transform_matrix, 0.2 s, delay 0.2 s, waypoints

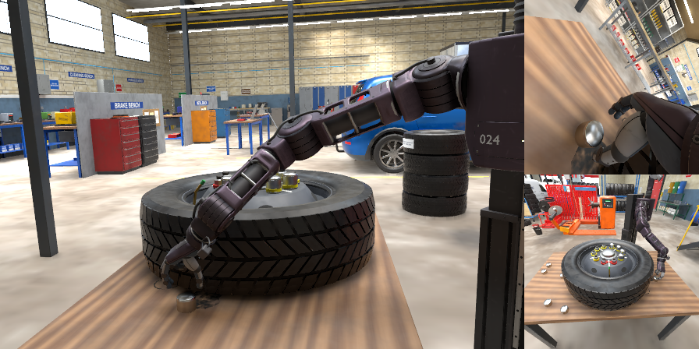R 494 -515 61, -17 -15 -97, 67 -75 0, 59, tips 12 4 104, 20 75 105, 5 75 105, -8 34 56, -18 33 50. Base. Camera 870 333 463, -57 -80 -17, -81 58 -3
matrix: 0.726 0.667 -0.169 0.494 0.650 -0.745 -0.149 -0.515 -0.226 -0.002 -0.974 0.061; gripper: 0.059; thumb: 0.012 0.004 0.104; index: 0.020 0.075 0.105; middle: 0.005 0.075 0.105; ring: -0.008 0.034 0.056; little: -0.018 0.033 0.050
base: 0.000 0.000 0.000

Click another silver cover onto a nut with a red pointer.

matrix: 0.725 0.669 -0.165 0.494 0.651 -0.743 -0.154 -0.515 -0.226 0.004 -0.974 0.049; thumb: 0.012 0.003 0.104; ring: -0.008 0.034 0.055; little: -0.018 0.033 0.049
base: 0.000 0.001 0.001
